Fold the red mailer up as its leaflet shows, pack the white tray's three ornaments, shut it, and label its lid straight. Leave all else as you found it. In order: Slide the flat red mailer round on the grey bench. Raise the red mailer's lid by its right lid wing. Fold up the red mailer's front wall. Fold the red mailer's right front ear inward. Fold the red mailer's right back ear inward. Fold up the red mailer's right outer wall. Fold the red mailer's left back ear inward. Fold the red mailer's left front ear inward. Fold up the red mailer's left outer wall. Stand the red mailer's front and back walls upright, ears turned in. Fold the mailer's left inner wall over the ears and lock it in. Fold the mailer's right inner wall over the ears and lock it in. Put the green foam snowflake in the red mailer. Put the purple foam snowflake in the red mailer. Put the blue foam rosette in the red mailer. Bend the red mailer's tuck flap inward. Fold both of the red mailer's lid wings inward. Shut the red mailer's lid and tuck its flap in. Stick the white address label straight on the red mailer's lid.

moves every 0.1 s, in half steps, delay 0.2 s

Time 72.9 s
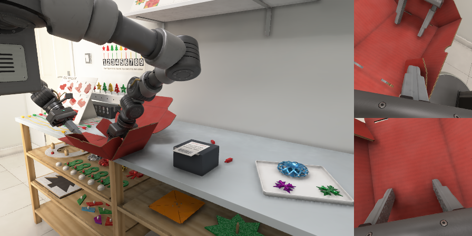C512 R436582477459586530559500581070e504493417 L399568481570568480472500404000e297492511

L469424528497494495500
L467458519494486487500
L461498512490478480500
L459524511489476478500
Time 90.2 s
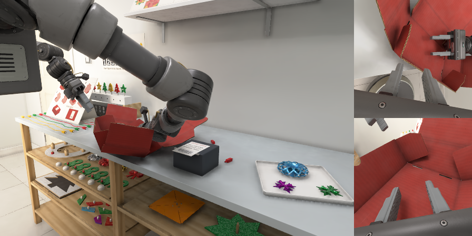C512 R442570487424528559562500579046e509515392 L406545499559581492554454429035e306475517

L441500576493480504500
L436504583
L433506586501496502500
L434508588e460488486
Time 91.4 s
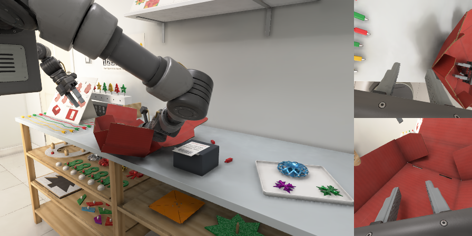C512 R442570487425528560562500579046e509515392 L382546531556583499569453446047e287471511

L514494475513528494500
L517492471516536492500
L519494471516536492500
L519494471515536490500
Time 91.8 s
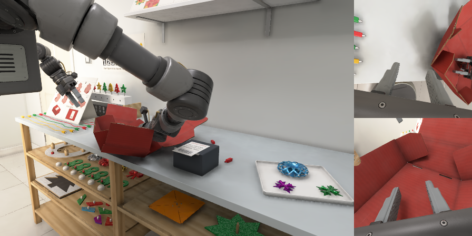C512 R442570487425528559562500579046e509515392 L383545529557582497563454437050e287471511

L516494470515536490500
L514492471516536492500
L516492470516534492500
L518492469516534492500
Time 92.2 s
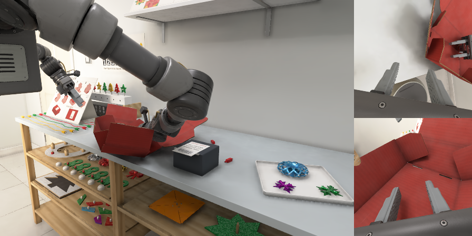C512 R442570487424528559562500579046e509515392 L387544523561579491541459419050e287472511

L516494470516536492500
L517494471516536492500
L517494471516536492500
L516494470514534493500
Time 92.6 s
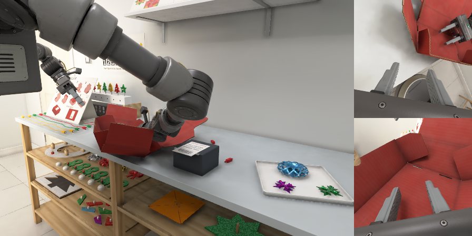C512 R442570487424528559562500579046e509515392 L390542516562577485516468407050e288472512

L514494471514534493500e517492507
L514494471516536492500e520490508
L516494470515536490500e520490508
L516494470515534490500e520492508
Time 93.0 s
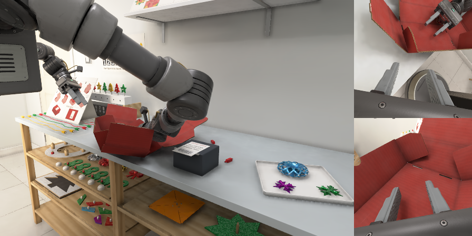C512 R442570487425528559562500579046e509515392 L393541510562575477490479403050e292471513

L514494471516534492500e519498506
L514492471516536492500e522496509
Re503496505 L514494471516536492500e524494508
L514494471516534492500
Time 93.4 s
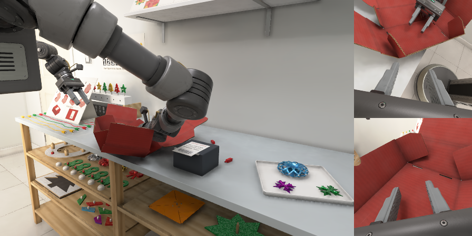C512 R442570487424528559562500579046e509515392 L397540504560574471465492407050e296469514

L514496471514534493500
L514496469514536493500
L514494471516536492500
L514494471516534492500
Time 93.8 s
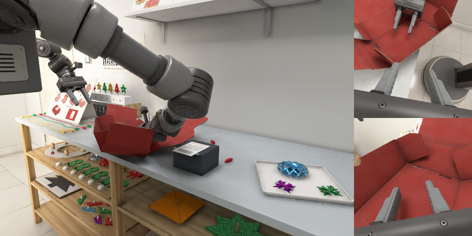C512 R442570487425528560562500579046e509514393 L400539498556575464442504419050e301468516

L516496470516534492500
L518498464516536492500
L519500462516536492500
L524504457516536492500
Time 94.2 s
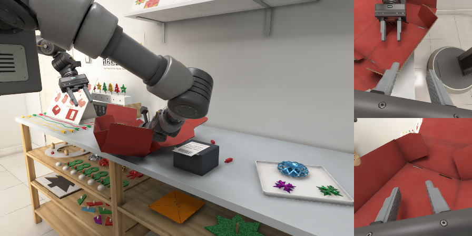C512 R442570487424528559562500579046e509514393 L403538491550576460424517437050e307466517

L529510450514534493500
L538522437513528494500e569502504
L547534423511522495500
L552544416
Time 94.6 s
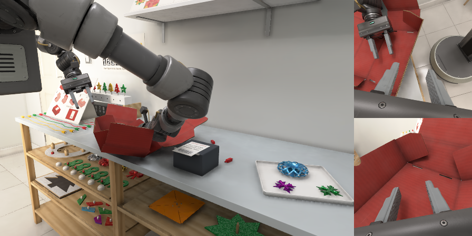C512 R442570487424528559562500579046e509514393 L408539482544578456412527461050e317465518

L550546420502504499500
L531530449
L511510481
hold
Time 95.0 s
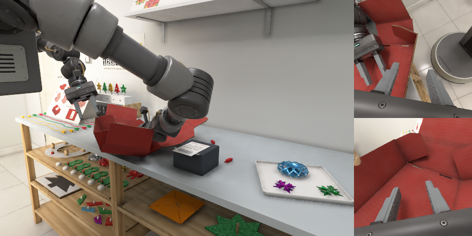C512 R442570487424528559562500579046e509515393 L418547466541580456409531472050e334471518

hold
hold
hold
L513534505498500505500
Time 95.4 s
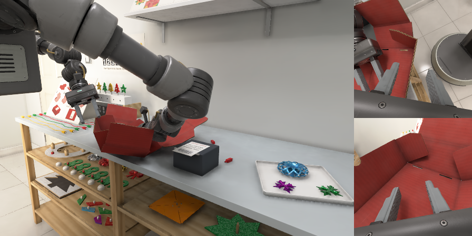C512 R442570487425528559562500579046e509515393 L419549464541580456409531472050e336472518

L521568507496500511500
L523584506
L520574508
L511546504
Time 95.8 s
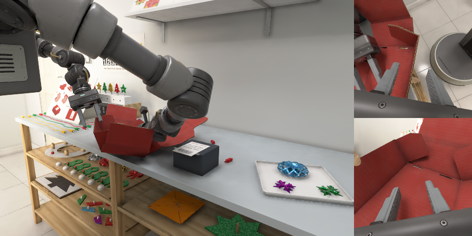C512 R442570487425528560562500579046e509515393 L421555464538580454408527471050e341476517

hold
hold
L500500500500498500460
L501500502500500500460
